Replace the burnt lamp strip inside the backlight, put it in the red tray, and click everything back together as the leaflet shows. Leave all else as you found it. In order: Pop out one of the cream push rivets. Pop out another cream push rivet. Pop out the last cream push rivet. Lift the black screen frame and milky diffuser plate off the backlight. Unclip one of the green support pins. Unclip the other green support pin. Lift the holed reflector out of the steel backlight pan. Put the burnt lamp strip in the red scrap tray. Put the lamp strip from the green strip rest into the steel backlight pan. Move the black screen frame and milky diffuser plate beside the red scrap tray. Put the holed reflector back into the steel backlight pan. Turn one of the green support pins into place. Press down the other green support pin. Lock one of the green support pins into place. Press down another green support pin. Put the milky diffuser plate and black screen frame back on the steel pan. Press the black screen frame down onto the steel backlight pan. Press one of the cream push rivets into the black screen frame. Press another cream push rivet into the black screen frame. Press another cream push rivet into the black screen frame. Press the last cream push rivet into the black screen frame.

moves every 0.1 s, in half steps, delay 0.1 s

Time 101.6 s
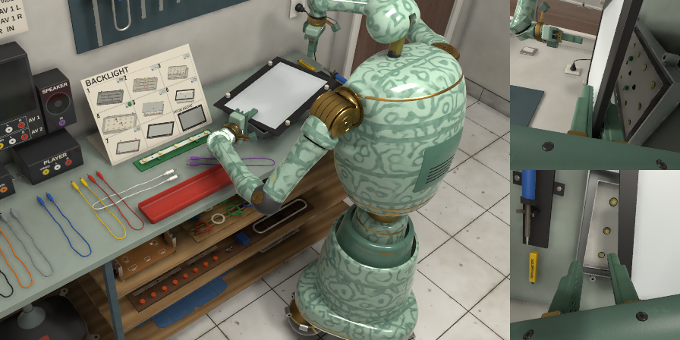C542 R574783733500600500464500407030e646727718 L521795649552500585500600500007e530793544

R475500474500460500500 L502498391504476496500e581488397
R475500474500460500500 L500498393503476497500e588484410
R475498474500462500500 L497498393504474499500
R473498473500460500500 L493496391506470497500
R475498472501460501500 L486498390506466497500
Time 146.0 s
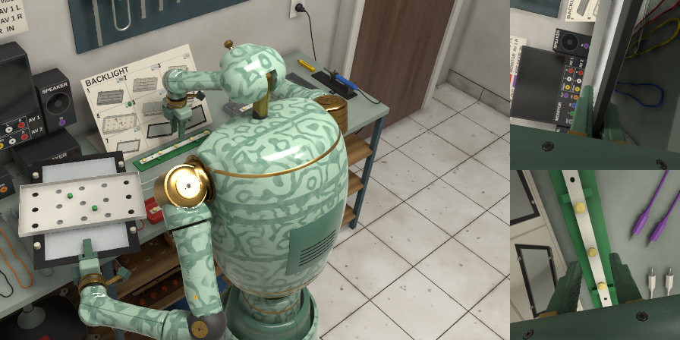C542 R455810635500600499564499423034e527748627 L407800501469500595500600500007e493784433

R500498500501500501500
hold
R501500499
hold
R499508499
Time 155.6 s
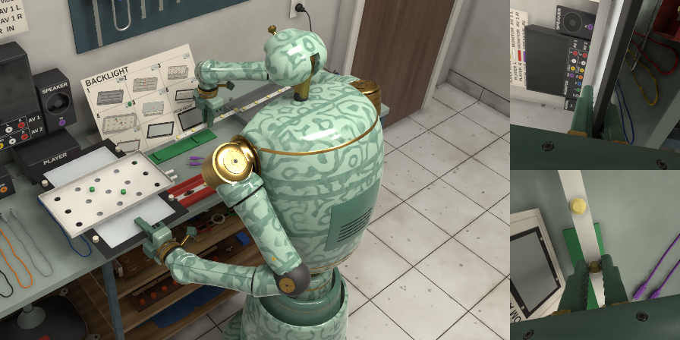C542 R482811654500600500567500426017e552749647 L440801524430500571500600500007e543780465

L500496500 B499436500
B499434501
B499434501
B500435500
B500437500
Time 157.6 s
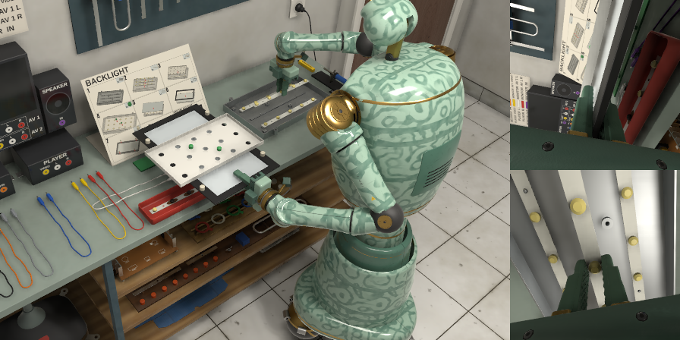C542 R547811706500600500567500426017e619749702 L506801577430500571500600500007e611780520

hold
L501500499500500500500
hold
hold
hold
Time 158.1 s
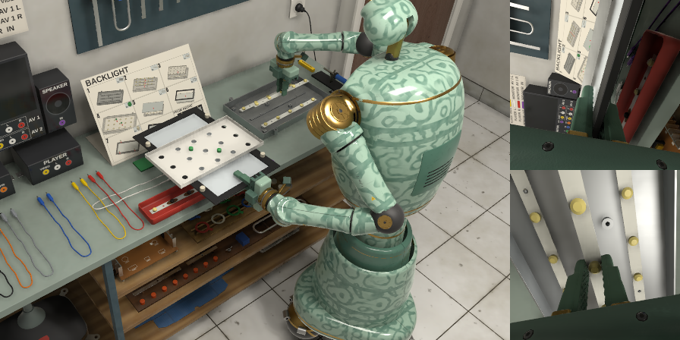C542 R547811706500600500567500426017e619749702 L506802576430503571502600498007e611779518

hold
hold
hold
L500494500
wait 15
R496532501500498500500 L497494497506500506500
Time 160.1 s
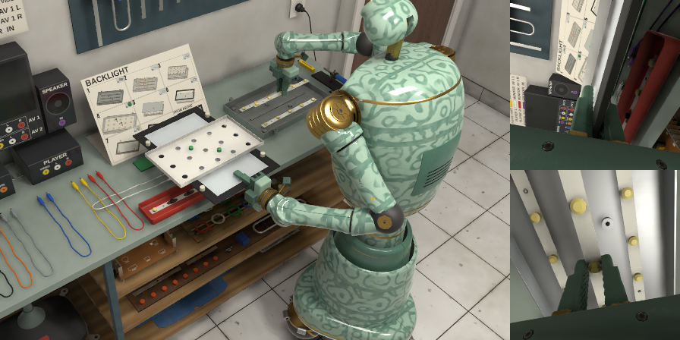C542 R547811706500600500567500426017e619749702 L506802576430503571502600498007e611779518

R490564501 L494492494507500507500
R492564500501498501500 L493494496507500507500
R496542501 L497494497
R500524500
R501516499
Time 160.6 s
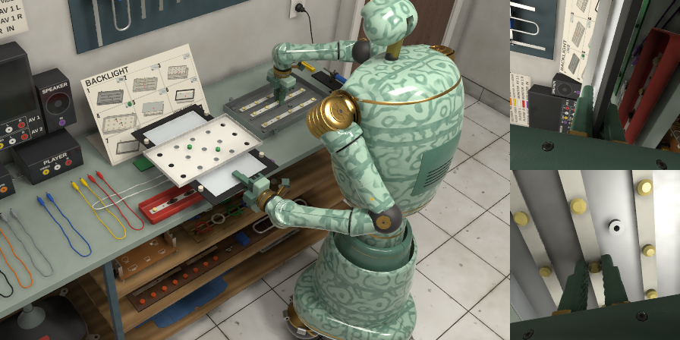C542 R545823707500600500568500427017e617755697 L505801575430500571500600500007e610781520

R500512500
R501510501
R501506499
hold
hold
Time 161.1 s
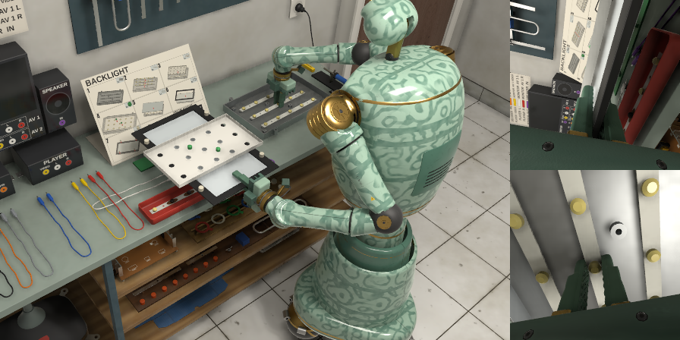C542 R545826707499600500568501427017e616757697 L505801575430500571500600500007e610780520

hold
hold
R501500499
R501496499500500500517
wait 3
R501490499 L506496506503502503500
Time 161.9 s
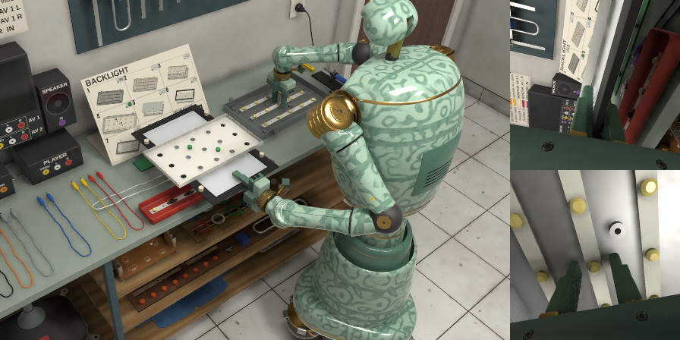C542 R546825707499600500568500427034e617757697 L505801575430500571500600500007e610781520

R501454496 L532496530503516503500
R501414490500504500500 L560494556504530504500
R507400470500510500500 L575492567506536503500
R512408446499518499486 L576494568506534503500
R513416431499524499500e508444520 L577494570504534504500
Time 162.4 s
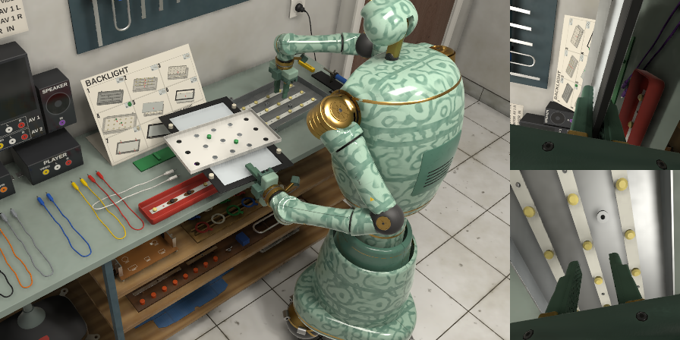C542 R546809702499600500564501424034e619750701 L517801587446501584501600499007e610778516

R515420427499526499500 L577494567504534504500
R516420422499526499500 L579494566506536503500
R516422419499528499500 L579494566507536501500
R518428415499528499500 L577494567507536501500e469514488
R518436410499530499500 L579492566507534501500e460516488
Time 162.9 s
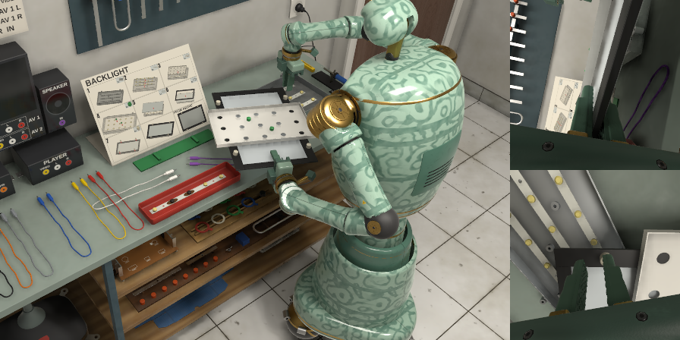C542 R550788683499600501544501410020e620735705 L537801605477501597500600499007e605777511

R519450403499534499500 L579492566506536503500e458522491
R520462395497536500500 L573494560504534501500
R523478393497536500500 L545494537506520500500
R522490391499536499500 L518494513508506500500
R523496390499538499500
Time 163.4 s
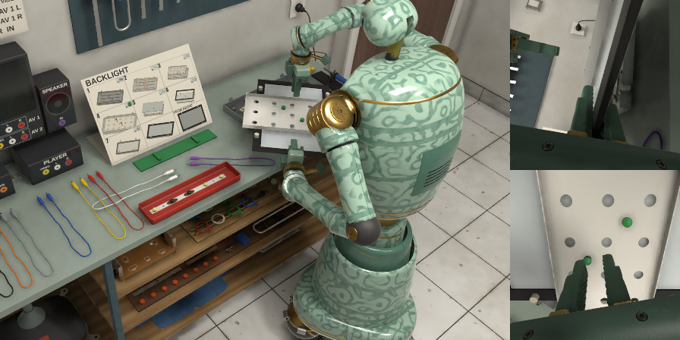C542 R556779657499600501515501401020e615721701 L553800619503501600500600499007e593781508

R522498397499536499500
R515498435499522499500
R506500475
hold
R501500499499500501500
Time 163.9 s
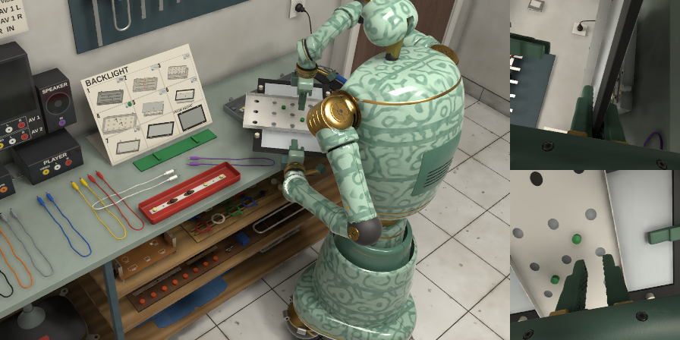C542 R559779640500600501494501400020e607713693 L553800618502500600500600500007e594781508

R501498499
hold
hold
hold
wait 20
R485534476500498500495
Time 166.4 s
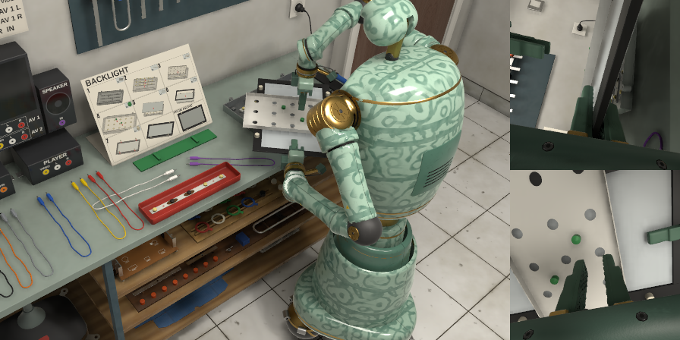C542 R559779640500600500494500400020e607713693 L553800618502500600500600500007e594781508

R471570456e456558467
R472578455
R480566469
R490550484
R497538494
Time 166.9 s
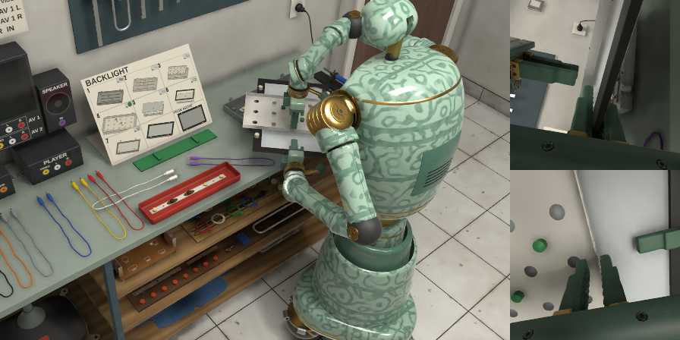C542 R554794632500600500495500400015e600724687 L553800618502500600500600500007e594781508

R500518497
R501506499
hold
hold
hold
R501498499500498500485
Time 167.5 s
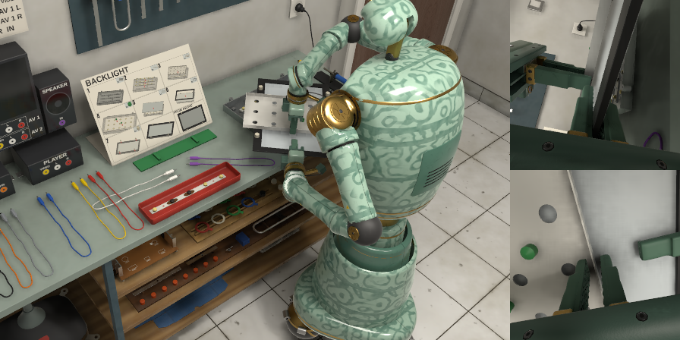C542 R553798632500600500495500400015e599728686 L553801618502500600500600500007e594781508

hold
hold
hold
R500492500
R500482500
R500462500
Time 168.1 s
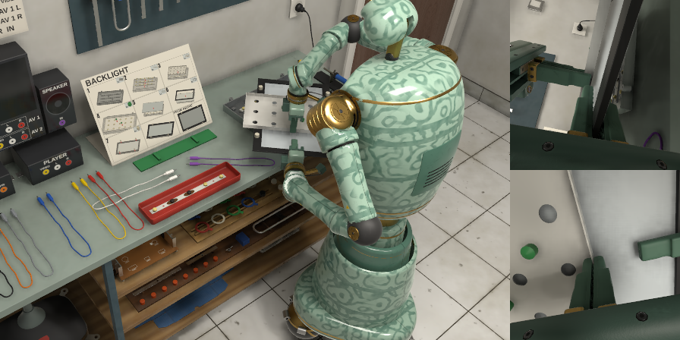C542 R553797631500600500496500400001e599728686 L553800619502500600500600500007e594781508

R501440499
R501442499
R501468499
hold
hold
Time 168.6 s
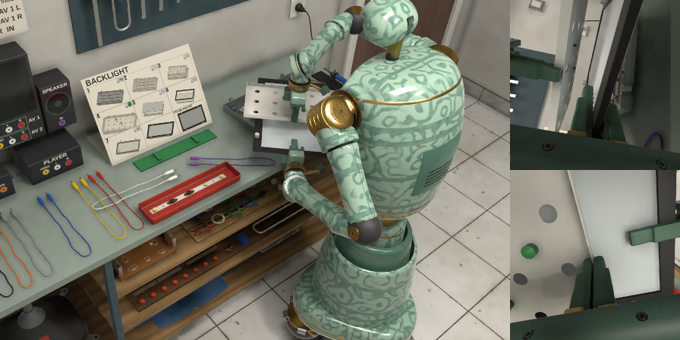C542 R554787631500600500496500400001e600720686 L553800618502500600500600500007e594781509

hold
hold
hold
R501500501
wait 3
R501498499
hold
R504498521500492500500 L480496486504496499500
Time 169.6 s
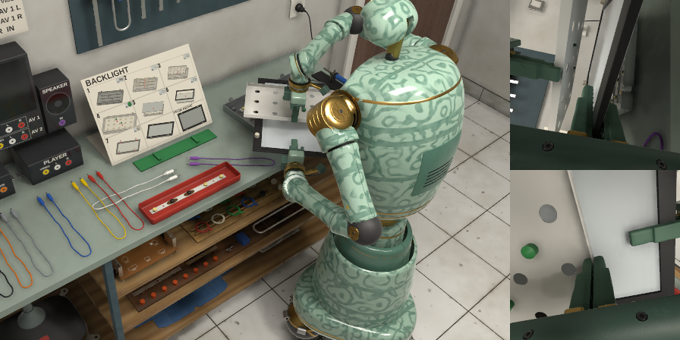C542 R554787632500600500496500400001e600720686 L553800619502500600500600500007e594781509

R510500558500478500500 L444496457504490499500
R514502585501468499500 L417498436503484500500
R515502592501464499500e552530555 L409498427503480500500
R516500593501464499500 L407498426503480500500
R516502593501464499500 L409498427503480500500
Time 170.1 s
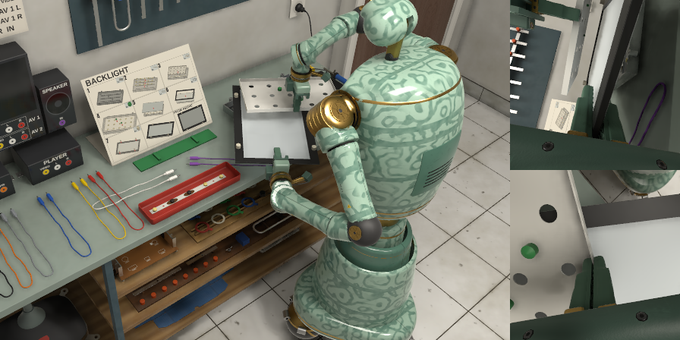C542 R556787649500600500520500402001e608724696 L536800604490499600500600501007e593778505

R516500593501464499500 L406496427503480500500
R516500593501464499500 L404498426503480500500e493516513
R516500593501464499500 L404498426503482503500e496528524
R516502593503464500500 L406498424503480503500e490530524
R515514589501466501500 L425496442504482501500e487522515
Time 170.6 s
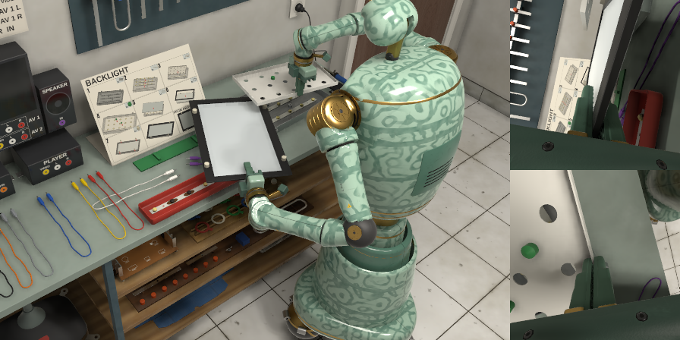C542 R560788674501600500552499414001e623730707 L511800585474500597499600500007e590780505

R514534582501468499500 L462496470
R511558559501476499500 L490496493
R505584528
R501602507
R501608499
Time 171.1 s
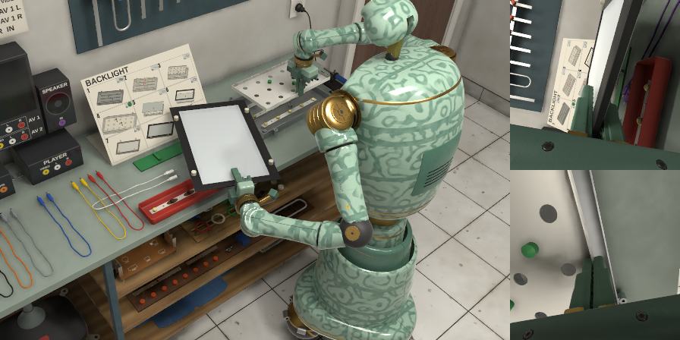C542 R562802689502600500568499427001e631742710 L504800579468500595499600500007e588782506

R500590497501500501500
R500560497
R500534497
R500522497
R500516497
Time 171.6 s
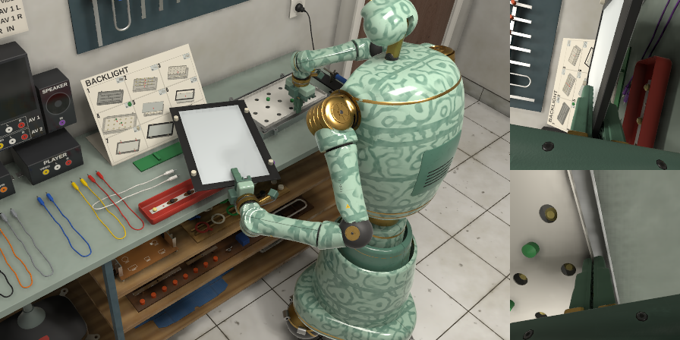C542 R563820689502600500568499427001e632755706 L504800579468500595499600500007e588782506

R500512497
R501510499
hold
hold
hold
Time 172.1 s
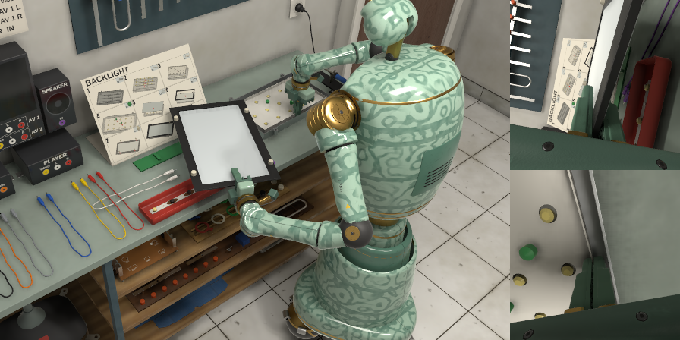C542 R563823689501600500568499427001e632757706 L504800579468500595499600500007e588782506

hold
R500498500500500500513
hold
hold
hold
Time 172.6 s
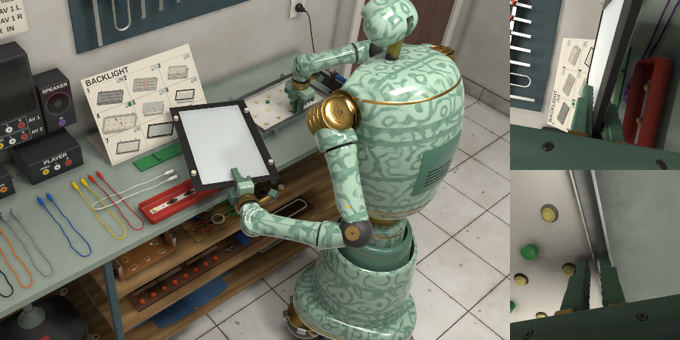C542 R562823689501600500568500427013e632757706 L504800579468500595499600500007e588782506

hold
R500476503
R499452513
R487456547
R477484582499500501486
R478508580
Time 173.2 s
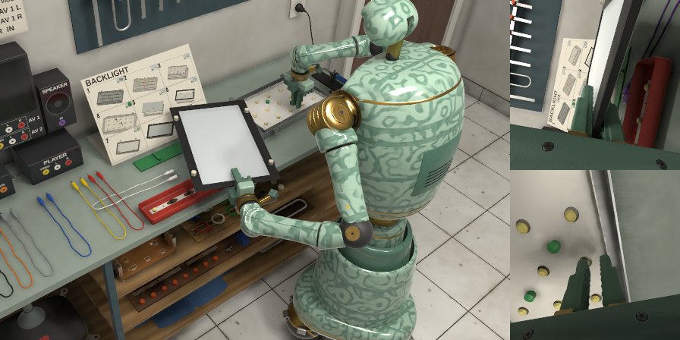C542 R560816696501600500568499427013e631753707 L504800579468500595499600500007e588782506

R487520555
R494522525
R499522507
R501526501
R504536501
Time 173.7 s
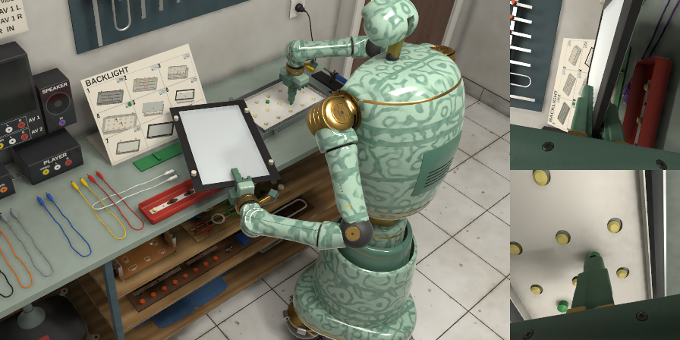C542 R557819706500600500568500427000e629754705 L504800578468500595499600500007e588782506

R506538500
hold
hold
hold
hold
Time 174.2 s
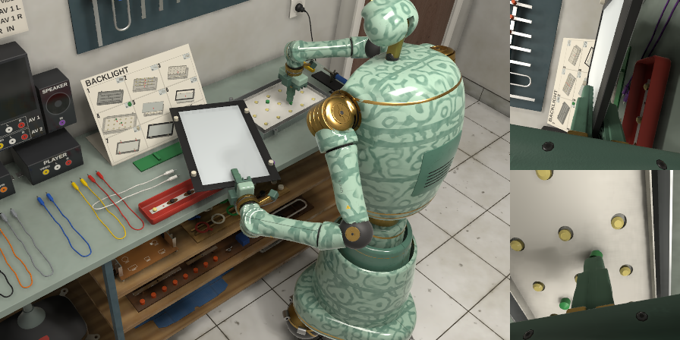C542 R556819706498600501568502427000e628754705 L504800578468500595499600500007e588782506

R503504500
R486476500
R449474500
R419484498
R410504497
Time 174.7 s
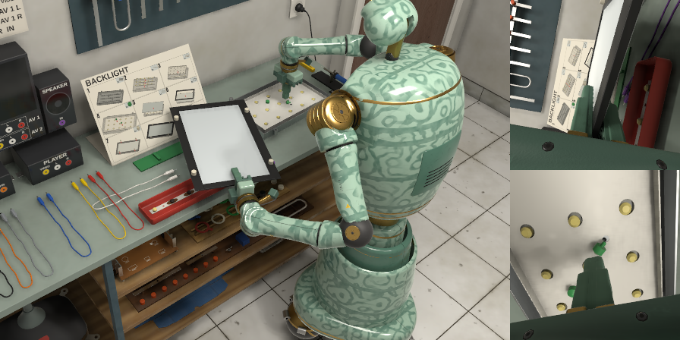C542 R549816707500600499568499427000e623752703 L504800579468500595499600500007e588782506

R418512500
R449514500
R480516500
R497520500
R500520500
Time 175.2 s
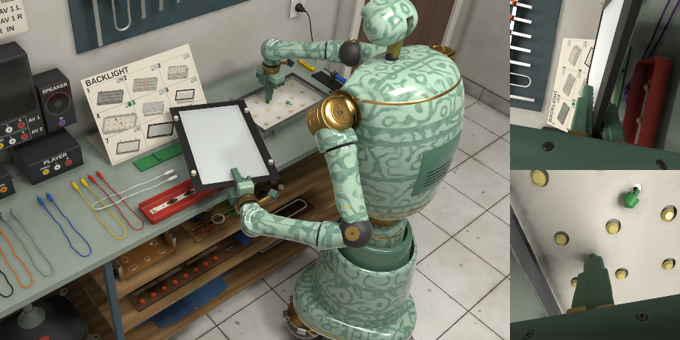C542 R535820706501600499568499427000e603751687 L504800579468500595499600500007e588782506

R500522500
R503528500
R503528500
hold
hold
hold
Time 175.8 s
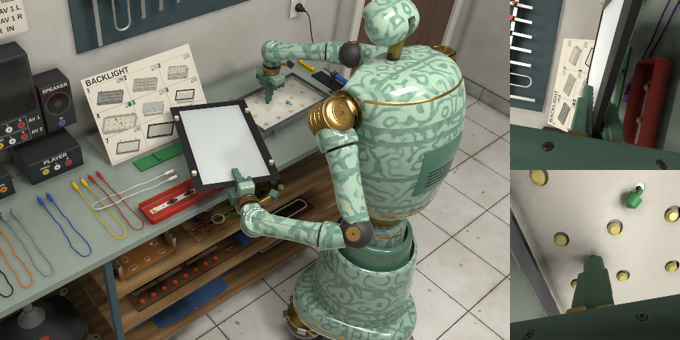C542 R535820706500600500568500427000e602752685 L504800578468500595499600500007e588782506

hold
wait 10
R501528499
hold
hold
hold
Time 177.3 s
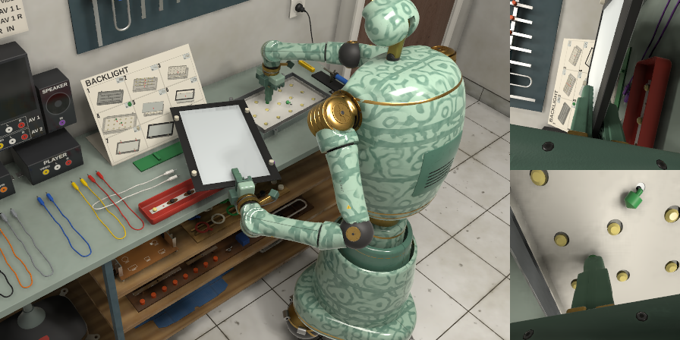C542 R535820706500600501568500427000e602752685 L504800578468500595499600500007e588782506

hold
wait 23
R513492499497498500500
R525460497497492500530
R552446499500482500500
R581454496500472500500
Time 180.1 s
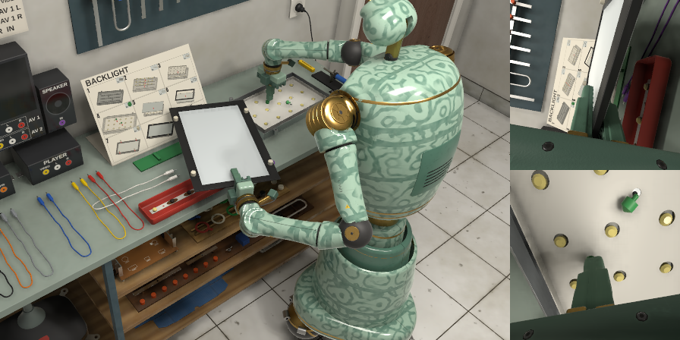C542 R537817707500600500570500429000e607752691 L504801579468500595500600500007e588782506

R596468498500466500500e603494573
R591474498499462499500
R557482498499442499500
R523492497499418499500
R504500499497406497500 L500498500
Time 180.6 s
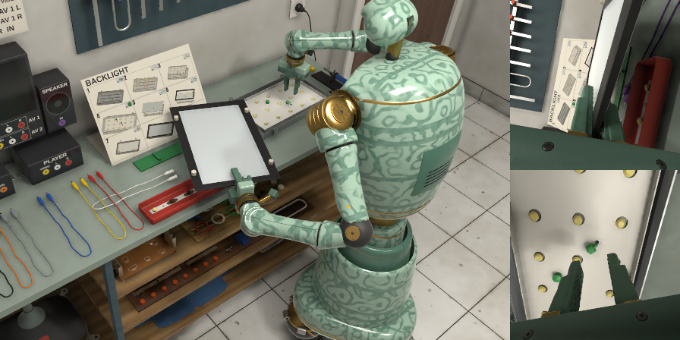C542 R557808706499600501590501457030e629750707 L504800579468500595499600500007e588782506

R503502500500406497500
R501500499500406500500
R501500499500406500500
R500500500500406500500
R500500500500406500500
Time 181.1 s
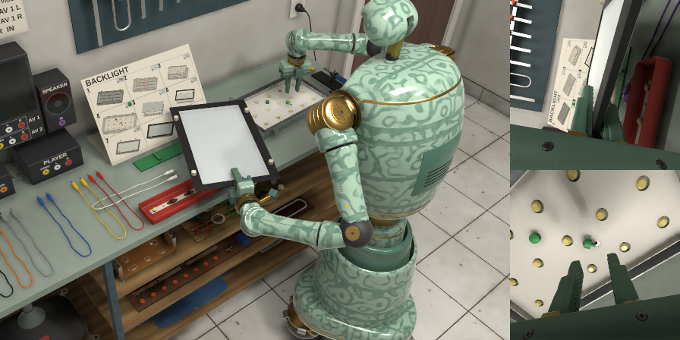C542 R557808706500600500591500541030e630754706 L504800579468500595499600500007e588782506

R503500500500406500500
R503502500500408500500
R500500500500406500500
R500500500500412500500
R501500499500446500500
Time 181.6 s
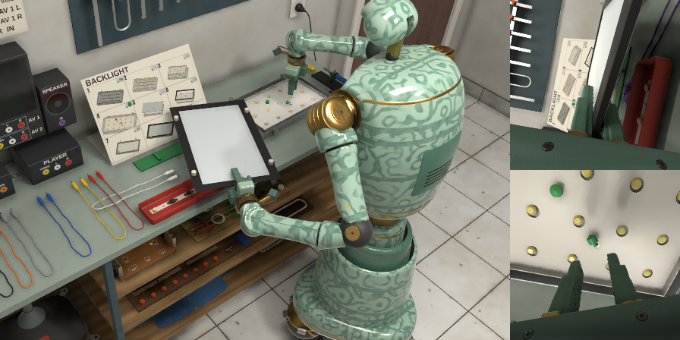C542 R557808706500600500528500596030e629757704 L504800579468500595499600500007e588782506

R501500499500480500500
hold
hold
hold
hold
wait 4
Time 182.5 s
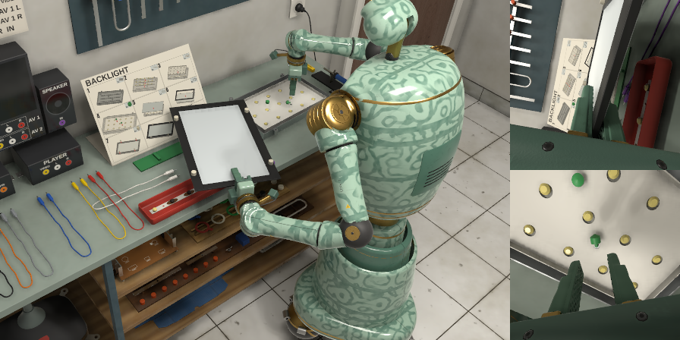C542 R557808706500600500504500600030e629758704 L504800579468500595499600500007e588782506

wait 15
R490528501501508501500
R482556504501516501500
R486556503501514501500
R493540501
R500530500
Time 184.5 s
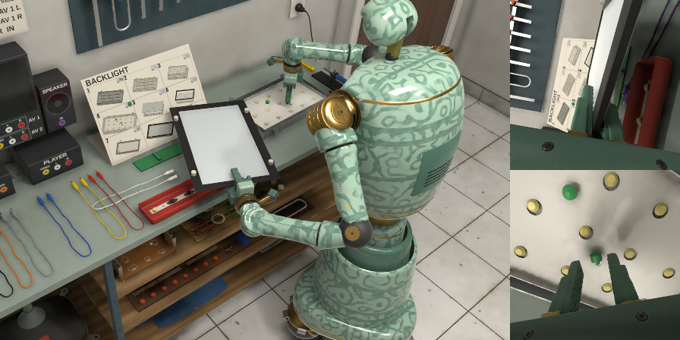C542 R554818707500600500512500599030e627762701 L504800579468500595499600500007e588782506

R500524500
R500514500
hold
hold
R501498499500500500470
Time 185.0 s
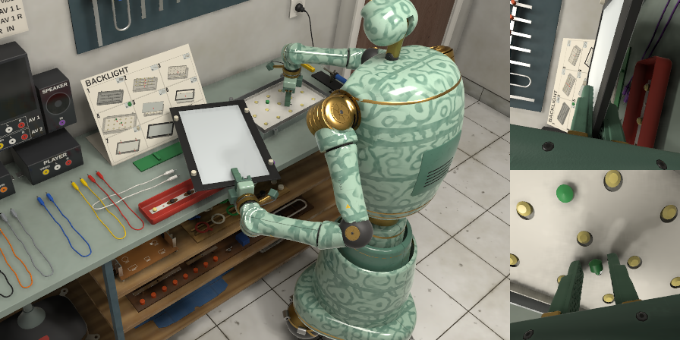C542 R554822707499600500512500599030e626764699 L504800579468500595499600500007e588782506

hold
hold
hold
R501496501
R503484503
R504474504
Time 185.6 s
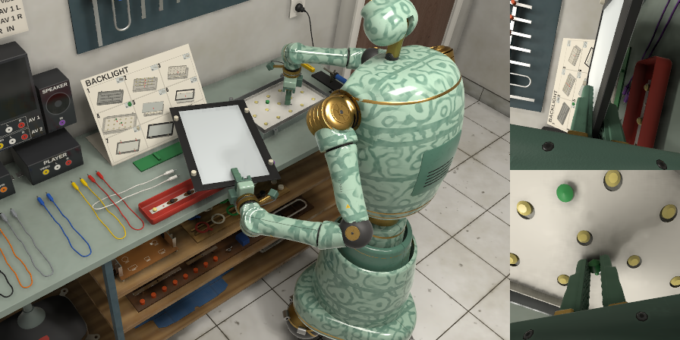C542 R554822707500600500512500599013e626764699 L504800579468500595499600500007e588782506

R504480501
R503492500
R501498501
R501498501
hold
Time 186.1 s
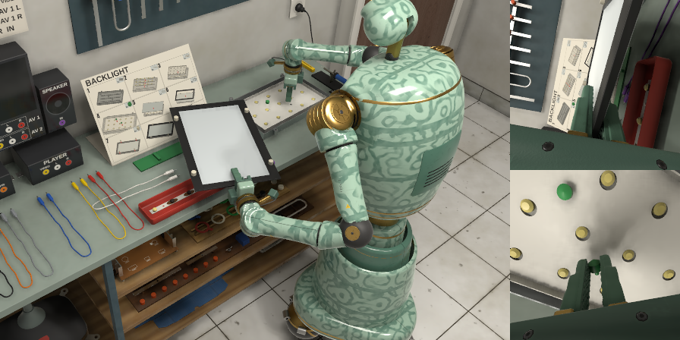C542 R555818707500600500512500599013e627763700 L504800579468500595499600500007e588782506

hold
R500498500500540500500
R500498500500578500500
R501500499500592500500
R501500499500594500500
R501498499499594501500
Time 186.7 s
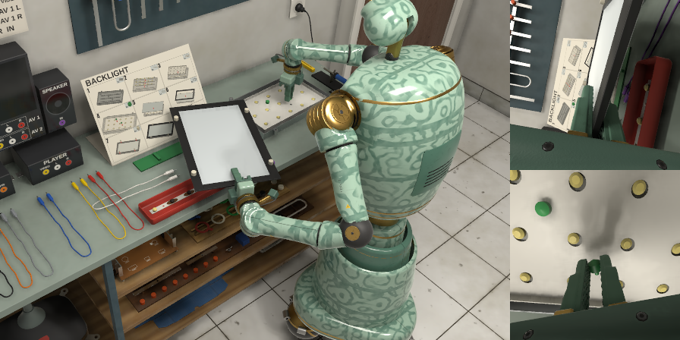C542 R555818707500600500554500584013e627762701 L504800579468500595499600500007e588782506

R500498500499594501500
R500500500500594500500
R501500499500594500500
R501498499500594500500
R501498501500594500500
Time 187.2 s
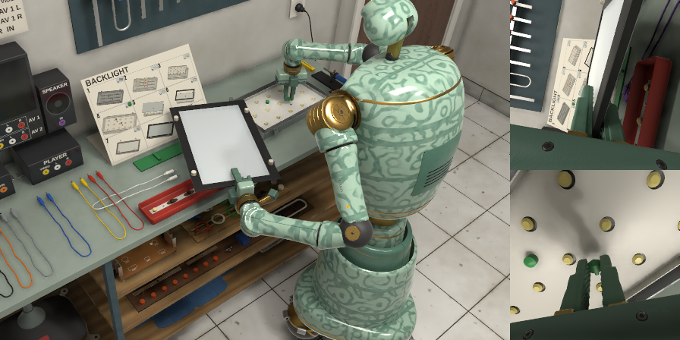C542 R555819707500600500599500513013e627761701 L504800579468500595499600500007e588782506

R500498500500594500500
R501500499500588500500
R501506499500556500500
R501512499500522500500
R500516500
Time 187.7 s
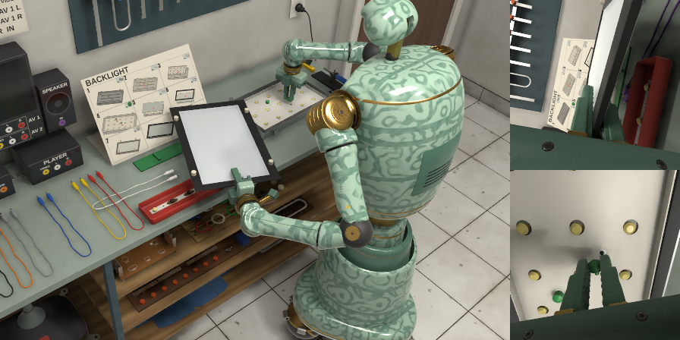C542 R555819707500600500581500442013e627760702 L504800579468500595499600500007e588782506

R500514500
R501508499
R501502499501500501510
R501500501501500501508
R500498500500500500506
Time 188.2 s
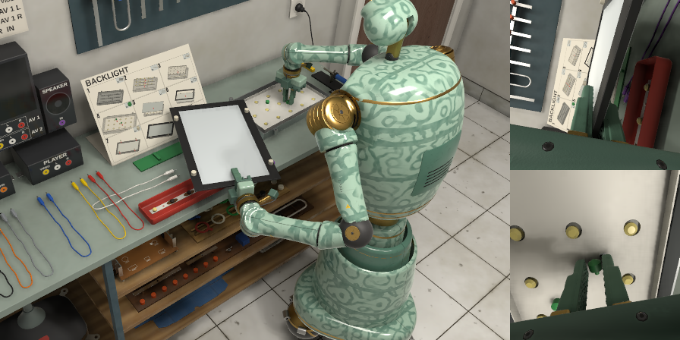C542 R555822707500600501580500440023e627761701 L504800579468500595499600500007e588782506

hold
hold
hold
R503498500497500503500
R501496499487500510500
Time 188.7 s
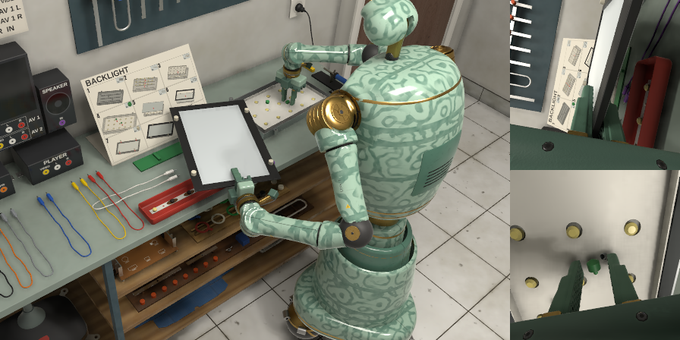C542 R555822707500600500580500440029e627761701 L504800579468500595499600500007e588782506

R500492500476500518500
R501488501472500522500
R503486500470500524500
R501486499469500522500
R500486500469500522500
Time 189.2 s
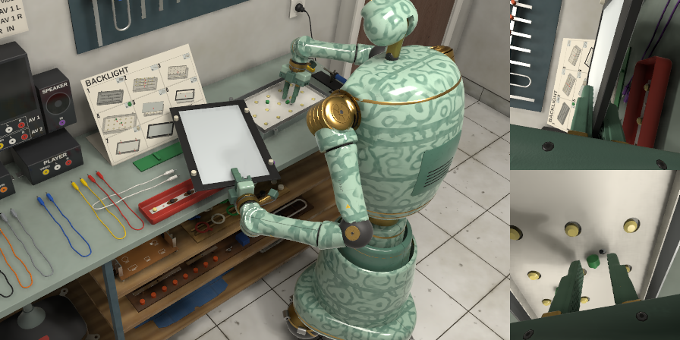C542 R555819707483596478580501440029e634764703 L504800579468500595499600500007e588782506

R501484501470500524500
R503484500470500524500
R503484500470500524500
R500484500472500522500
R501490501483500514500
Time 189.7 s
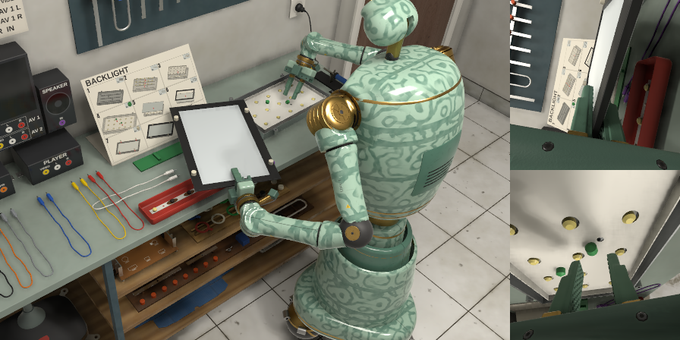C542 R555815707464581453580501440029e640767703 L504800579468500595499600500007e588782506

hold
R501498499499500501500
hold
hold
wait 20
R500518500499498499500
